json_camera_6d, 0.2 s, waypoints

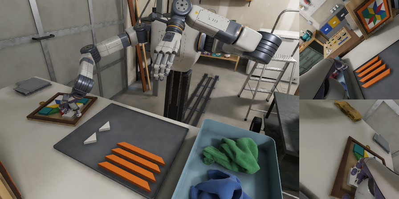R -406 84 919, -3 86 50, -94 -20 28, 30, tips 16 16 107, 16 78 107, 6 44 74, -10 40 66, -21 39 59. L 43 -107 660, -3 86 52, 45 -45 77, 96, tips 15 12 123, 21 -106 124, 4 -106 125, -13 -107 122, -28 -104 102. Base. Camera 608, 3 -86 -52
{"right": {"position": [-0.406, 0.084, 0.919], "rotation": [-0.343, 0.463, -0.817, -0.939, -0.197, 0.282], "gripper": 0.030, "thumb": [0.016, 0.016, 0.107], "index": [0.016, 0.078, 0.107], "middle": [0.006, 0.044, 0.074], "ring": [-0.010, 0.040, 0.066], "little": [-0.021, 0.039, 0.059]}, "left": {"position": [0.043, -0.107, 0.660], "rotation": [-0.892, -0.255, 0.373, 0.451, -0.451, 0.770], "gripper": 0.096, "thumb": [0.015, 0.012, 0.123], "index": [0.021, -0.106, 0.124], "middle": [0.004, -0.106, 0.125], "ring": [-0.013, -0.107, 0.122], "little": [-0.028, -0.104, 0.102]}, "base": [0.000, 0.000, 0.000]}

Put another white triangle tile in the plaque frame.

{"right": {"position": [-0.365, 0.103, 0.889], "rotation": [-0.376, 0.458, -0.806, -0.926, -0.218, 0.308], "gripper": 0.030, "thumb": [0.016, 0.016, 0.107], "index": [0.016, 0.078, 0.107], "middle": [0.007, 0.043, 0.074], "ring": [-0.010, 0.041, 0.065], "little": [-0.021, 0.039, 0.059]}, "left": {"position": [0.043, -0.107, 0.660], "rotation": [-0.892, -0.256, 0.373, 0.451, -0.451, 0.770], "gripper": 0.096, "thumb": [0.015, 0.012, 0.123], "index": [0.021, -0.106, 0.124], "middle": [0.004, -0.106, 0.125], "ring": [-0.013, -0.107, 0.122], "little": [-0.028, -0.104, 0.102]}, "base": [0.000, 0.000, 0.000]}
